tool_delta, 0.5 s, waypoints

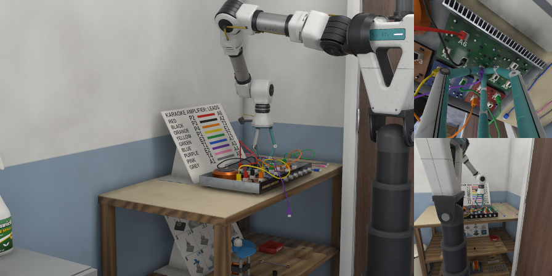R 214 454 2373, -1 100 1, 55 0 84, 2, tips 0 -12 197, 4 4 197, -3 4 197. Base. Camera 1345, 0 15 99, 100 0 0

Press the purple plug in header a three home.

R500500495500500500539t500527490i468480481m531480482
